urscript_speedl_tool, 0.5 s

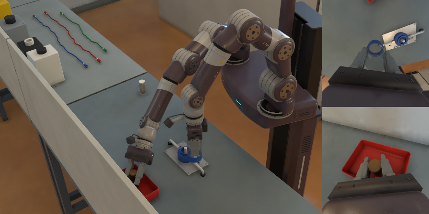R -188 1212 1155, -33 58 -75, -92 0 40, 32. L 46 1081 1178, -1 100 0, -4 0 100, 50. Base. Camera 2082, -4 60 80, 100 7 0

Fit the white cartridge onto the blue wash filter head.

speedl(in_tool([0.007, 0.000, -0.007, 0.00, 0.01, 0.00]), a=5) # right
rq_move(125) # right
speedl(in_tool([0.000, 0.000, 0.000, 0.00, 0.00, 0.00]), a=5) # left
rq_move(146) # left
set_base([0.000, 0.000, 0.000])
